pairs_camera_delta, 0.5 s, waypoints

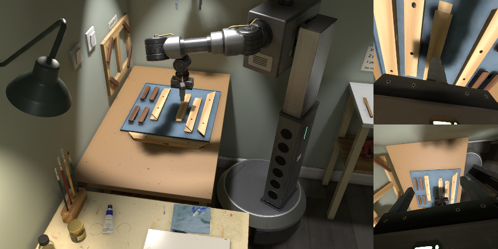R 9 -615 1929, -1 78 62, 100 2 -1, 110. L -23 -136 1927, 0 78 62, -98 -13 16, 0. Base. Camera 1163, 1 -79 -62

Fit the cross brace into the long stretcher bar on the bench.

R: position x=+0 y=-1 z=+1 | L: position x=+20 y=-38 z=+69 rotation rx=+0.1 ry=+0.0 rz=+0.0 grip=+51 | base forward=+0 left=+0 turn_left=+0.0
